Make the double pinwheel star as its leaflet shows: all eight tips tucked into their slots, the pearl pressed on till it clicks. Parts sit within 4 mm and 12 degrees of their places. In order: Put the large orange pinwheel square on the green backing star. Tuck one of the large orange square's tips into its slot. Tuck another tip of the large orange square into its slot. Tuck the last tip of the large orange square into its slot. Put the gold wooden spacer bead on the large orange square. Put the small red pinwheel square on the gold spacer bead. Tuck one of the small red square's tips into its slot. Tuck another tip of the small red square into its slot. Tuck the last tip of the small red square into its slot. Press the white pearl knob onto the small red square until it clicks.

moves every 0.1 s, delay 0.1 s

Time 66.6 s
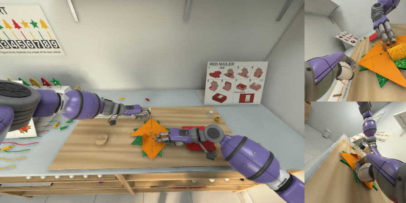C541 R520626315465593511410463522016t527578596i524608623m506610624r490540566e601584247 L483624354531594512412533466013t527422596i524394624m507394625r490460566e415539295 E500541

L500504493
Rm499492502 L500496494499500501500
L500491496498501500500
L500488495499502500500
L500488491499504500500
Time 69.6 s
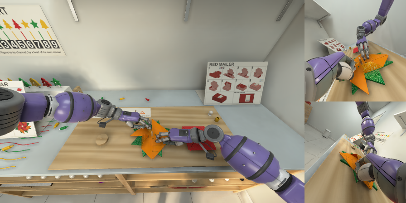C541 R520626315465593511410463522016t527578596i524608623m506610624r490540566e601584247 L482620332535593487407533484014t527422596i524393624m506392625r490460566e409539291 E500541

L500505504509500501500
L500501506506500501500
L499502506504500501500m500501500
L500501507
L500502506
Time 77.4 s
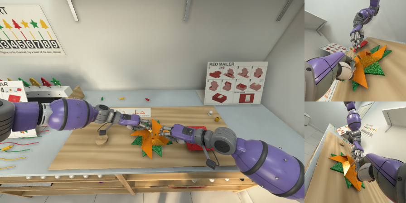C541 R523615315473593526421463550012t527578596i524606624m506606625r490540566e608577240 L482623334536593506407536491016t527422596i527390623m503392625r490460566e404543287 E500541

R515503499498535502500
R516504499497536502500
R517506499497535502500
R516513499498525501500
R514518499498515500500
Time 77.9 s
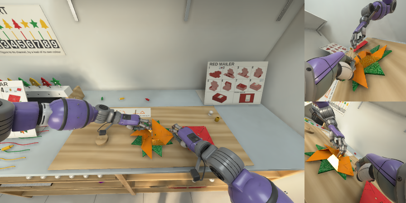C541 R532616315487593534469463588012t527578596i524606624m506606625r490540566e589597218 L482623334536593506407536491016t527422596i527390623m503392625r490460566e404543287 E500541

R510516500499507499500
R505509501 Li498504502
R502504500
R501502500
hold
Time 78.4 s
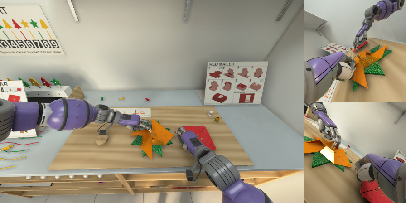C541 R536622314492593535481464592012t527578596i524606624m506606625r490540566e583599212 L482623334536593506407536491016t527422596i527390622m504391625r490460566e404543287 E500541

hold
R499511500
R497519500499500501500
R494514500
R493504500
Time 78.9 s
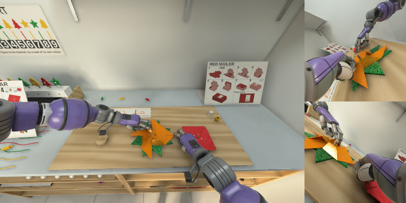C541 R535627314491594534482465592013t527578596i524606624m506606625r490540566e582600211 L482623334536593506407536491016t527422596i527390622m504391625r490460566e404543287 E500541

R494497500500500501500
R495492500500500502500 Lm503504501
R493488500500501501500
R489487500500502500500
R480492501
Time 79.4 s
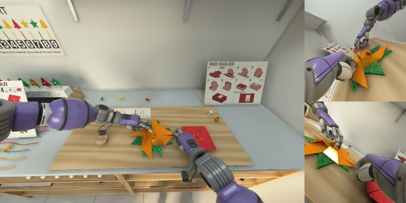C541 R532623314490593534484465592012t527578596i521605624m506606625r490540566e579601211 L482623334536593506407536491016t527422596i527390623m504392625r490460566e404543287 E500541

R473499501500501500500
R479505500499502500500
R489507500499502500500 Li497505502
R507510501500501498500
R518512502500500497500
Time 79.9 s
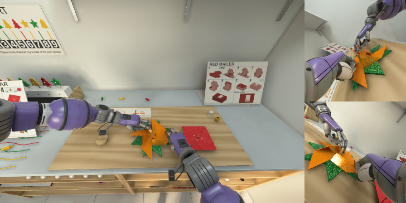C541 R524624314491594534487465593013t527578596i523606624m506606625r490540566e568605212 L482623334536593506407536491016t527422596i527390622m504391625r490460566e404543287 E500541

R513509502500500497500 Li498505502
R499504500
R490501499
R490500499500500501500
R494496500500500504500
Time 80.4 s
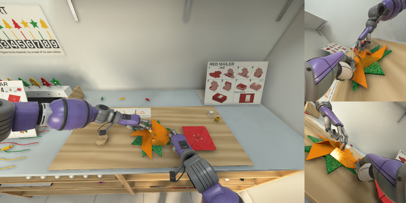C541 R526627314495594535486465593013t527578596i523606624m506607625r490540566e569605211 L482623334536593506407536491016t527422596i527390623m504391625r490460566e404543287 E500541

R495491500499500508500
R492487500499501511500
R488485500499503513500
R484487500499504512500
R482490500499504511500e483504499
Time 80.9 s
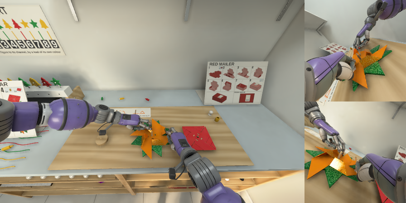C541 R521621314480592534496465593012t527578596i522605625m506606625r490540566e567605211 L482623334536593506407536491016t527422596i527390623m504392625r490460566e404543287 E500541

R480493500499504510500e486503502
R478495500499505509500e489503504
R479497500498505505500e490503506
R481500499498504501500e491502508
R486503500499502497500e494502508
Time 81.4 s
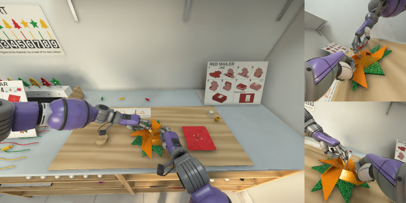C541 R510618314470589534509467594013t527578596i523606624m506606625r490540566e559607212 L482623334536593506407536491016t527422596i527390623m504391625r490460566e404543287 E500541

R492506500500500493500e498502508
R497508500500500489500e504501511
R500509500500500488500e508500513
R502508501499500489500e506500511
R504506501498499490500
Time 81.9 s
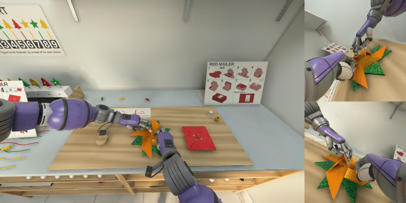C541 R508621314485592535505465594014t527578596i524607624m506608625r490540566e559608217 L482623334536593506407536491016t527422596i527390623m504391625r490460566e404543287 E500541

R506503501499499493500
R506502501499500495500m500499500
R506502501m500499500
R506502501
hold
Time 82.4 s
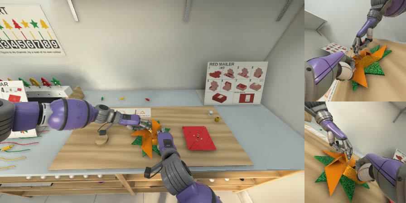C541 R510621314493593535501465594014t527578596i527608624m506607625r490540566e560608219 L483623334536593506407536491016t527422596i527390623m504391625r490460566e404543287 E500541

R504502501
hold
hold
R499503501 L502501500
R496502501 L503496500
R497492501e499501510 L503486500m503503500
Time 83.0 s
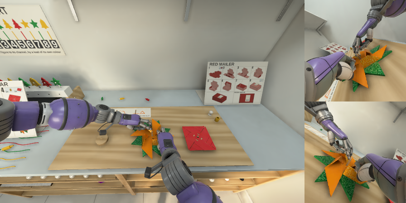C541 R510621314493593535500465594014t527578596i526608624m506606625r490540566e560608219 L483622334535593506407535491015t527422596i527391623m504393625r490460566e404543287 E500541

R499479500m501500500e505500519 L502476500i498501500m503501500
R500470500e502500521 L500469501i498500500m501499500
R499468500 L500468501
R500480500 L499480500
R500492500 L500492500
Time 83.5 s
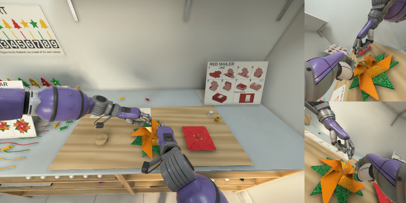C541 R509609314493594534501466594013t527578596i524606624m506606625r490540566e560608226 L483609334534594506406534491013t527422596i524394624m507394626r490460566e403533287 E500541

hold
hold
hold
hold
R513494506498504500500t492462524i500494501m500494500e504499510 L496499497500495500500
R527488512496509501500t488440528i500489501m500488500e506498519 L491498494500489500500
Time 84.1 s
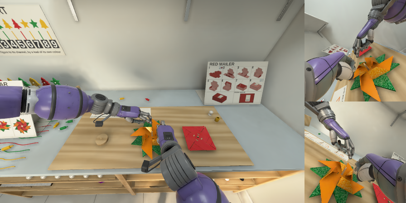C541 R509608314494594534502466594013t527578597i524606624m506606625r490540566e559608227 L483608333534594506406534490013t527422596i523394624m507394626r490460566e402531287 E500541

R541486517494513501500t489445523i500489500m500488500e505497523 L487497492500483500500
R549487521493515501500i500489500m500488500e505496523 L485496489499480499500
R554492523493515501500i500488500m500488500e508495521 L484495488500479499500
R556498523493514501500i500487500m500488500e512494518 L484496489500479500500
R557501523493514501500i500488500m500488500e514494518 L484496489499479500500
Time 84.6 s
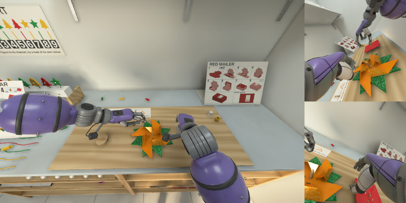C541 R534603324498597524526478594053t515519624i523586625m506587625r490540566e562607238 L476606329531594516415535459013t527422596i523394624m507394626r490460566e392529277 E500541

R557501523494514501500t500503500i500499500m500499500 L485495489499479500500
R556502523494514500500t501518497i500495500m500494499r500500498 L485496488500479500500
R558501524494514500500t500499500m500496500r501500500 L484495488500479500500
R556502524494513501500t500506498i500493499m500493499r500500499 L484496489500479500500e486515475
R557502524494514501500t499490501i500498500m500498500r500500501 L485496490500479500500e488517477
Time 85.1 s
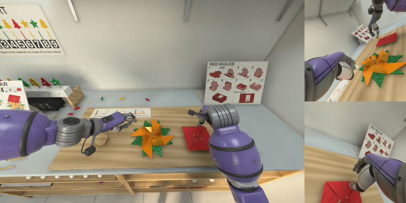C541 R564603335500599512549490587036t515526624i523576625m506577625r490540565e569602248 L467603323523594526438535430013t527422596i523394624m507394626r490460566e383530265 E500541

R557501524494514500500 L487498491500483500500e493513484
R556501523494514500500m500500501 L491498494500488500500
R544502518495511500500 L495499497500493500500
R532501513497508500500 L498499498500496500500
R519500508
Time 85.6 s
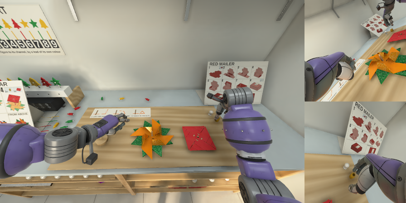C541 R591604346500600500568500574041t515519624i523575625m506575625r490540566e576594261 L462602320516594530456534417013t527422596i523394624m507394626r490460566e379535257 E500541

R509500504500502500500
R503500502
hold
R500500500500500499500
hold
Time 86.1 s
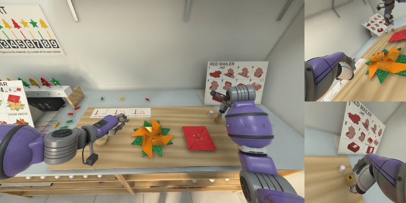C541 R595604348500600500570500572041t515519624i523575625m506575625r490540566e577592264 L462602319516594531457534417013t527422596i523394624m507394626r490460566e379535257 E500541

R501502500t500503500i500497500m500497500
R504508504t500505500i500495500m500495500
R508515509i500495500m500495500
R509522510t500501500i500499500m500499500
R508527508t501510498i500495499m500495498r500500499
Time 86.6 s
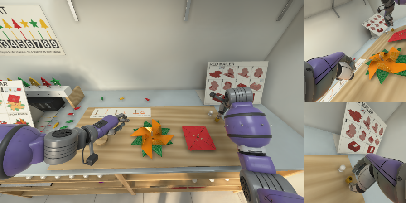C541 R598609350500600500570500572032t515523624i523570625m506570625r490540566e578592264 L462602319516594531457534417013t527422596i523394624m507394626r490460566e379535257 E500541

R504522504t500501500i500499500m500499500r500500501
R501514501t501505499i500497499m500496499r500500499 L499500500
Rt501512497i499493498m500493498r500500497
R500502500t500498501i500501501m500501501r500499500
Rm500503501r500500501
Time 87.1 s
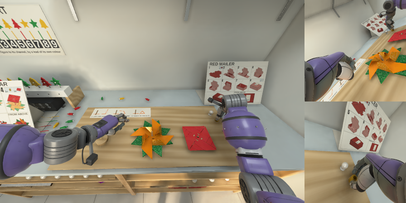C541 R599617352500600500570500572017t516533622i523565624m506564624r490540564e577593263 L461602320516594531457534417013t527422596i523394624m507394626r490460566e379535257 E500541

Rt499491502m500505501
Rt500496501i500501500m500502500
Rt500501500i500498499m500500501
Rt500506500i500493499m500496500
R501501500i500495500m500495500
R501502500t500505500i500496500m500494500
